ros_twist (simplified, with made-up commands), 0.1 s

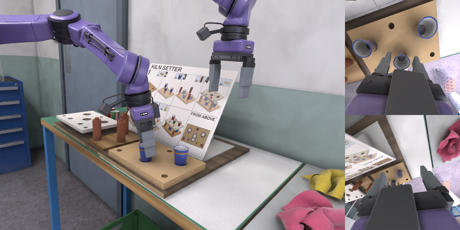R 651 -271 233, 0 0 -100, 0 -100 0, 94. L 473 -174 68, 20 -6 -98, -26 -97 0, 60. Base. Camera 203 -682 307, 54 80 -25, 83 -55 6

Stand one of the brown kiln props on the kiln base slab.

right_twist: {linear: {x: 0.000, y: 0.000, z: 0.000}, angular: {x: 0.00, y: 0.00, z: 0.00}}
right_gripper: {position: 0.094}
left_twist: {linear: {x: -0.003, y: -0.001, z: 0.120}, angular: {x: 0.00, y: 0.00, z: 0.00}}
left_gripper: {position: 0.060}
cmd_vel: {linear: {x: 0.000, y: 0.000}, angular: {z: 0.00}}
